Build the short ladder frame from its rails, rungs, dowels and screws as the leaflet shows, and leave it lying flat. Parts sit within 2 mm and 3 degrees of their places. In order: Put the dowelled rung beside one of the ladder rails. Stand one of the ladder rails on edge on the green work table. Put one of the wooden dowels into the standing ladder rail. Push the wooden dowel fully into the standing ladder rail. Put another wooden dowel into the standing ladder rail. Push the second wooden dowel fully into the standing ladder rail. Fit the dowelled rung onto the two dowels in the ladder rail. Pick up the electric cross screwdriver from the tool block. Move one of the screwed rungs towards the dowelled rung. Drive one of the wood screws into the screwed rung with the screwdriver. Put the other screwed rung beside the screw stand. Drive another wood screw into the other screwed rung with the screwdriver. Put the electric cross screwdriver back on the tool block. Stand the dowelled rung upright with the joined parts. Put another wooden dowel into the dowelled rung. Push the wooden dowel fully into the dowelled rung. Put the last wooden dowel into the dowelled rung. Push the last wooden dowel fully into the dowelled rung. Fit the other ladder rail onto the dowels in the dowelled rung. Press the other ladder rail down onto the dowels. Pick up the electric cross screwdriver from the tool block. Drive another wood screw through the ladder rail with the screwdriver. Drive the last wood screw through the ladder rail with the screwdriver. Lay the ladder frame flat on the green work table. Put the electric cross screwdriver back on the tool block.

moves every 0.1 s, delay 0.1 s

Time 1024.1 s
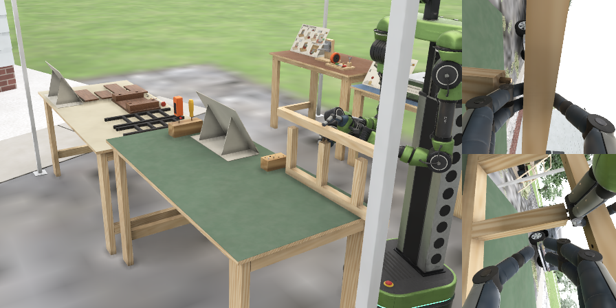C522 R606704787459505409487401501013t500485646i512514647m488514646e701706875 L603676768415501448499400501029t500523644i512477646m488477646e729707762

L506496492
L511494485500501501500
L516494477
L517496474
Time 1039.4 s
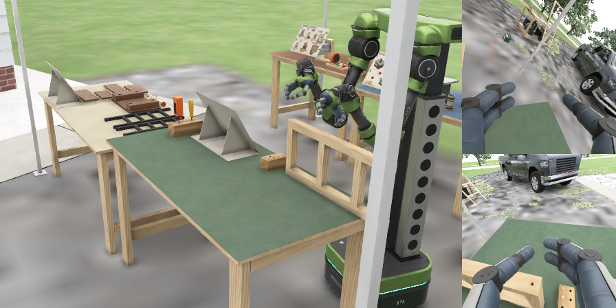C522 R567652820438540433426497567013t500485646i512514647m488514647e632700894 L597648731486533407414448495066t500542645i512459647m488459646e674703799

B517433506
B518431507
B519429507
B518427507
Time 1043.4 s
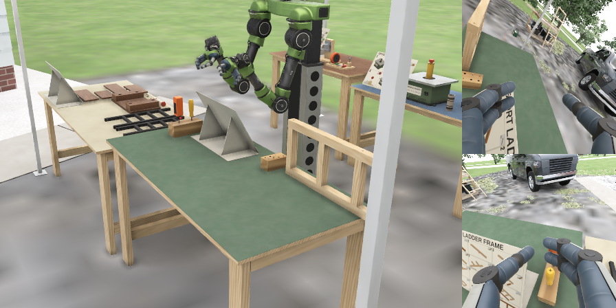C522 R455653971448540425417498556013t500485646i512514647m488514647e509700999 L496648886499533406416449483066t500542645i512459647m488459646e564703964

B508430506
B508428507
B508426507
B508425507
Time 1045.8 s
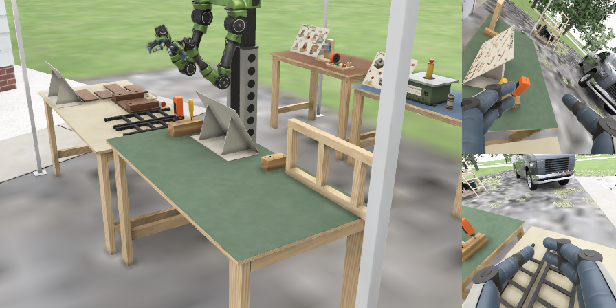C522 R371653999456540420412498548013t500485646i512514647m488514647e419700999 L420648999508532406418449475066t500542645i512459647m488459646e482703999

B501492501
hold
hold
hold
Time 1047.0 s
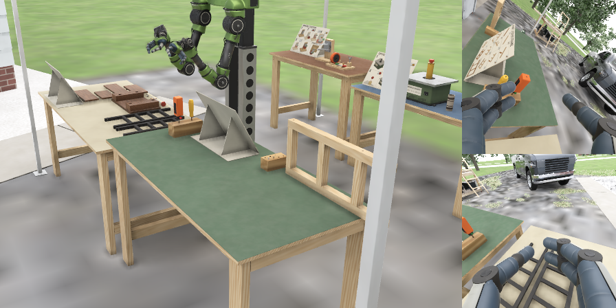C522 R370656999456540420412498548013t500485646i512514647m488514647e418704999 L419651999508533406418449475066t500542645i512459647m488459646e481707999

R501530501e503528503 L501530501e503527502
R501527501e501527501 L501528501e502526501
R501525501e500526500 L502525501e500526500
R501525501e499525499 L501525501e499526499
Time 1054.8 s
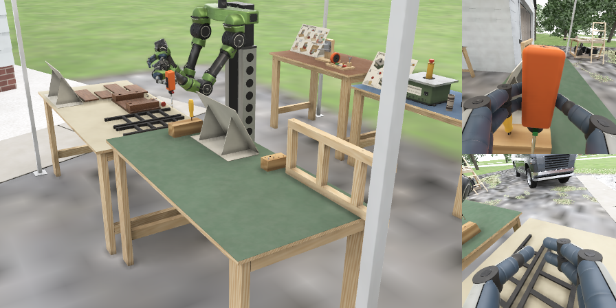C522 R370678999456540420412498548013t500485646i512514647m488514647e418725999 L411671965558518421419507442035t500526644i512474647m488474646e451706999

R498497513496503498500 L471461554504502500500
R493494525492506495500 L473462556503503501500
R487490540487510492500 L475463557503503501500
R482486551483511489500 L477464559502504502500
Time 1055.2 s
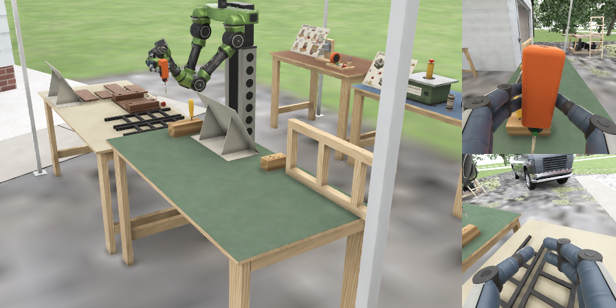C522 R368676999454538420414503551013t500485646i512514647m488514647e420727999 L401659983556522420417510445035t500526644i512474647m488474646e441700999

R478485557482511488500 L479465559501504503500
R475484558483510488500 L480467560501506503500
R473484557484509489500 L482468561500507504500
R471484556484508490500 L483469562499508504500
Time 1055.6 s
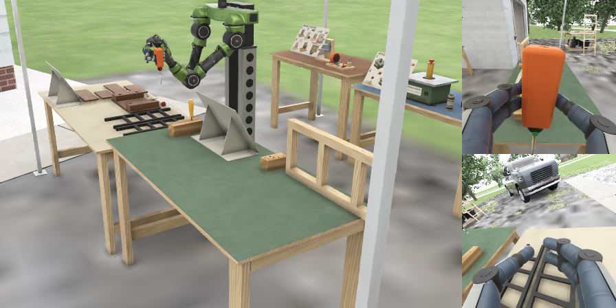C522 R360671999448529419423527558013t500485646i512514647m488514647e423729999 L392647999550525417414508450035t500526644i512474647m488474646e434695999

R470484556485507491500 L485469562497509504500
R469483556485507491500 L487470563496510503500
R470482555485508492500 L488472563496512503500
R470482555484510492500 L490472564495513502500
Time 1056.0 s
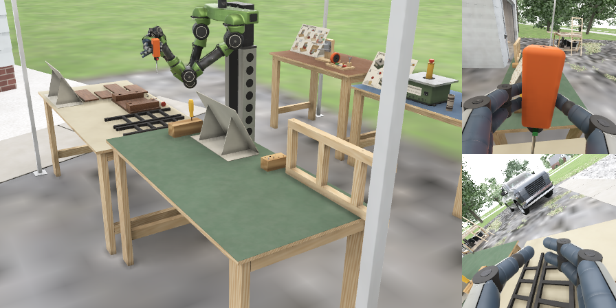C522 R348666999445521419433546558013t500485646i512514647m488514647e421729999 L386637999539524411408503460035t500526644i512474647m488474646e429693999

R472481554483512492500 L492473564494515501500
R474481552483513492500 L494475563493516500500
R478483545484513493500 L496479555493515499500
R483486535486512495500 L497483544494512499500
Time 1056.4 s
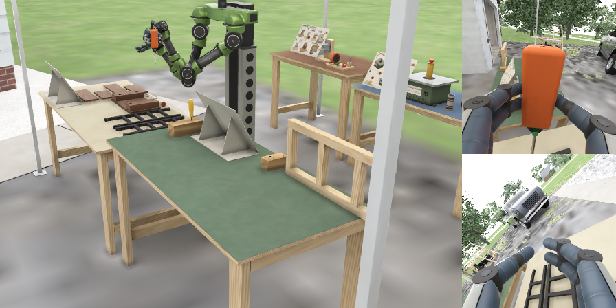C522 R338659999436511424446564555013t500485646i512514647m488514647e421729999 L382628999522518404402500478035t500526644i512474647m488474646e429693999

R490491521491508497500 L499489526496508499500
hold
hold
hold
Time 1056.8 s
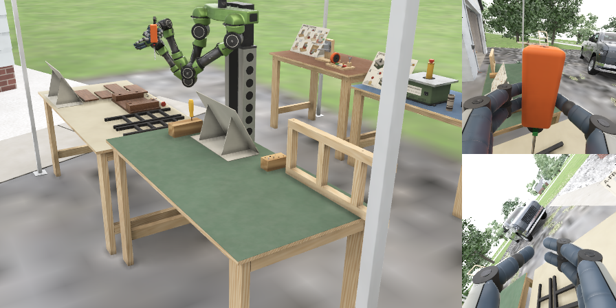C522 R333656999430507429453571553013t500485646i512514647m488514647e422729999 L380624999513513402401500487035t500526644i512474647m488474646e430693999

hold
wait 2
L503499500
R503499499 L503499499
hold
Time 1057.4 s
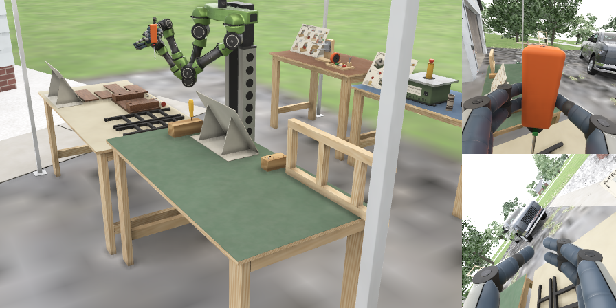C522 R333656999430506429453571553013t500485646i512514647m488514647e422729999 L380624999513513402401500487035t500526644i512474647m488474646e430693999

Lt500466485m500530487
hold
hold
B500501500
B500503500
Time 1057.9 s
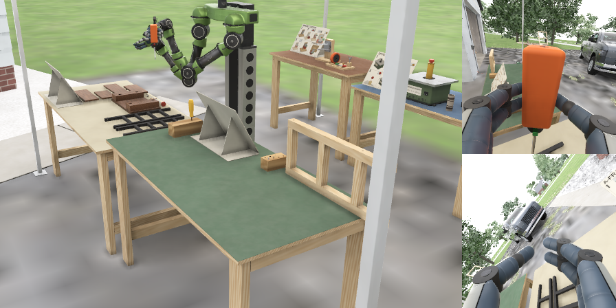C522 R334656999430506429453571553013t500485646i512514647m488514647e422729999 L380624999513513402401500487035t500526644i512474647m488474646e430693999

B500507500
B500511500
R502498498 B500516500
B499519500
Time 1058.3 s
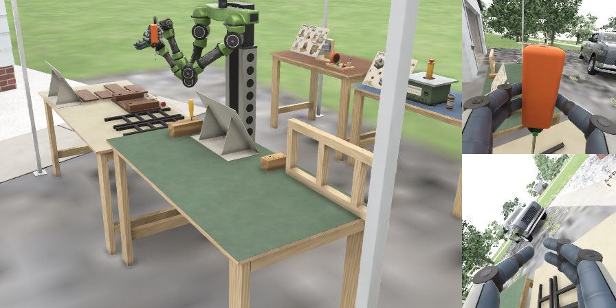C522 R335656999430506429453571553013t500485646i512514647m488514647e425729999 L382624999513513402401500487035t500526644i512474647m488474646e432694999

B499523500
B499527500
B500531500
B500534500
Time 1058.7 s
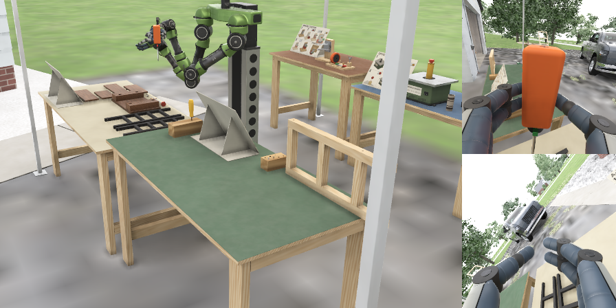C522 R341656999430506429453571553013t500485646i512514647m488514647e431729999 L388624999513513402401500487035t500526644i512474647m488474646e438694999

B500537501
B499541501
B499544500
B499547500
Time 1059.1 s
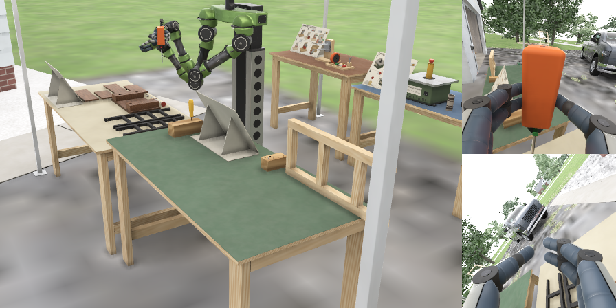C522 R350656999430507429453571553013t500485646i512514647m488514647e440729999 L397625999513513402401500487035t500526644i512474647m488474646e448694999

B499551500
B499554501
B499557500
B499559500
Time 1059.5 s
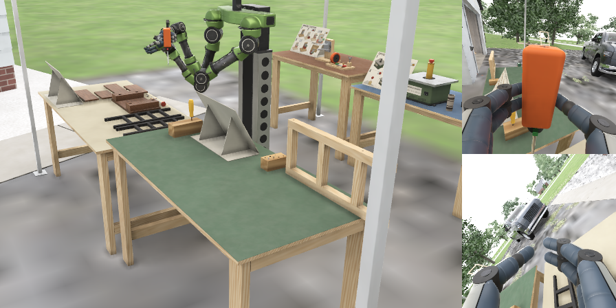C522 R362656999430506429453571553013t500485646i512514647m488514647e452729999 L409624999513513402401500487035t500526644i512474647m488474646e460694999

B498562500
B498564501
B499566501
Lt500467486i500531486m500531487 B499568500
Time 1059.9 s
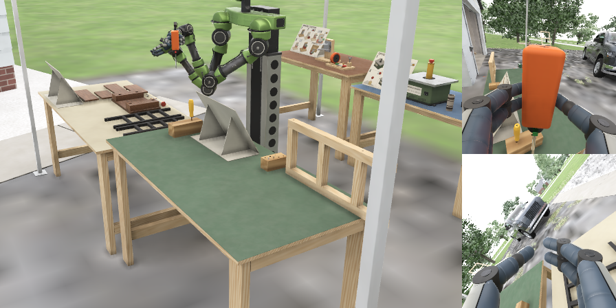C522 R377656999430506429453571552013t500485646i512514647m488514647e467729999 L424624992513513402401500487035t500526644i512474647m488474646e475694999

B499571500
B498573500
B499574501
B498575501
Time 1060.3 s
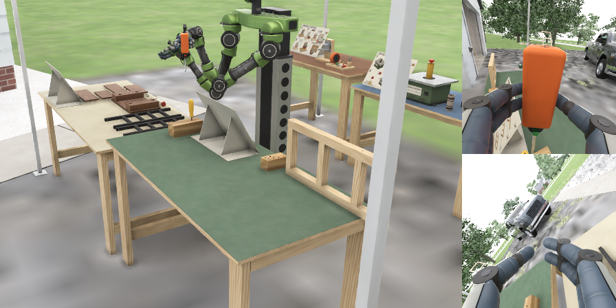C522 R393656999430507429453571553013t500485646i512514647m488514647e484729999 L440625967513514402401500487035t500526644i512474646m488474646e492694999

B499576501
B498577500
B499578500
B498579500
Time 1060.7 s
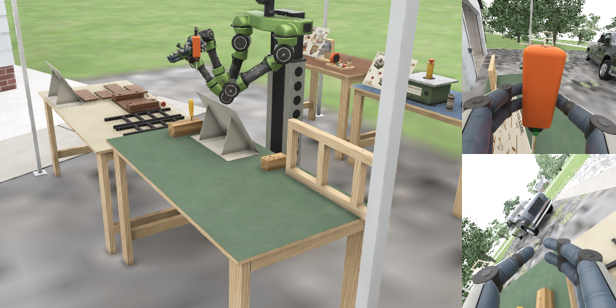C522 R413656999430506429453571552013t500485646i512514647m488514647e502729999 L461624937513513402401500487035t500526644i512474646m488474646e510694989

B499580501
B498580501
B499580500
B498579500
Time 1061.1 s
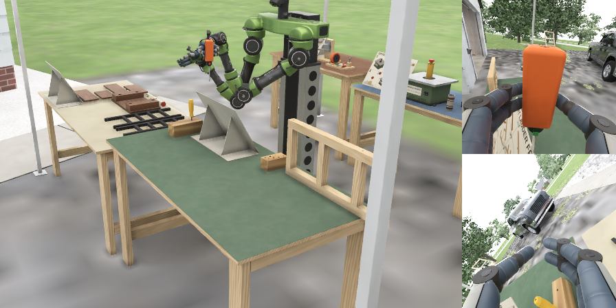C522 R430656999430507429453571552013t500485646i512514647m488514647e521729999 L478625912514514402401500486035t500526644i512474646m488474646e529693962

B499579500
B498579501
B499578501
B498577501
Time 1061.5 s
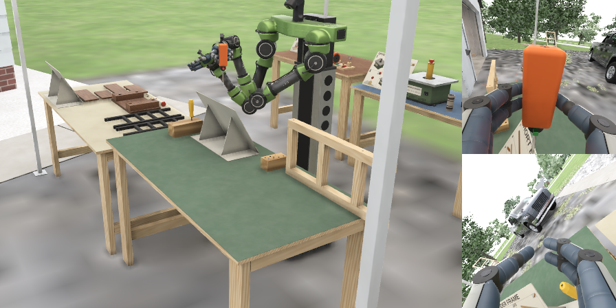C522 R449656983430506429453571552013t500485646i512514647m488514647e539729999 L496624885514513402401500486035t500526644i512474646m488474646e548693934

B499576500
B498575500
B499573500
B499571501
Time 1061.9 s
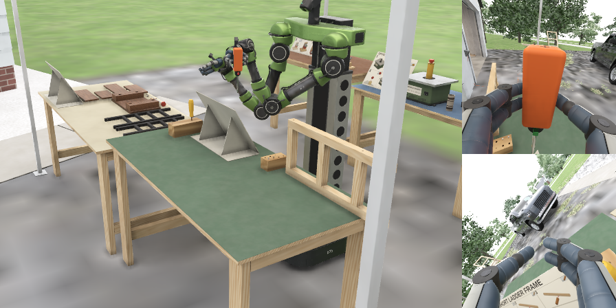C522 R467656956430507428453571552013t500485646i512514647m488514647e557729995 L514625859514514402401500486035t500526644i512474646m488474646e565693909

B499570501
B498568500
B498565500
B499563500
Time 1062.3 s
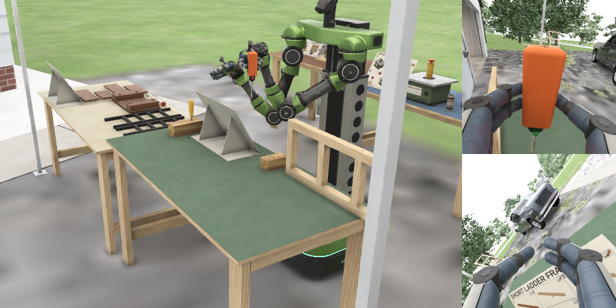C522 R483656932430507428453571552013t500485646i512514647m488514647e573729971 L531625835514514402401500486035t500526644i512474646m488474646e581693885

B499561501
B499558500
B499555500
B499552500
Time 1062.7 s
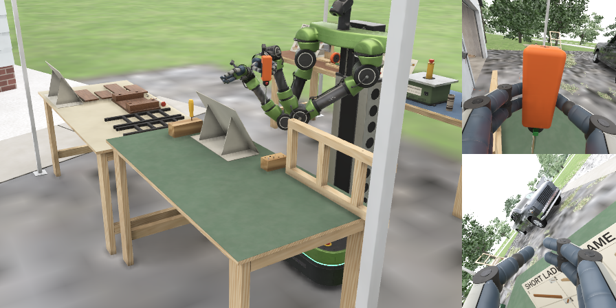C522 R497656911431507428453571552013t500485646i512514647m488514647e587729951 L545625814514514402401500486035t500526644i512474646m488474646e595693865

B499549501
B499546501
B499543500
B499539500
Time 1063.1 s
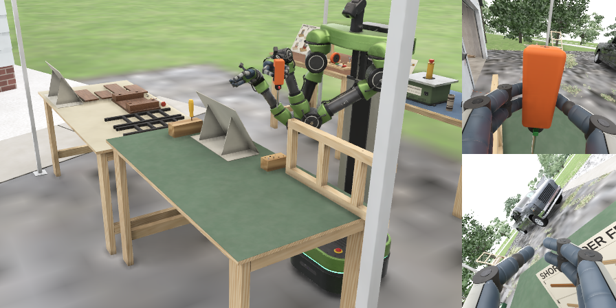C522 R509656895431506428453571552013t500485646i512514647m488514647e598729935 L557624797514514402401500486035t500526644i512474646m488474646e606693849

B500535500
B500532500
B499529500
B499525500
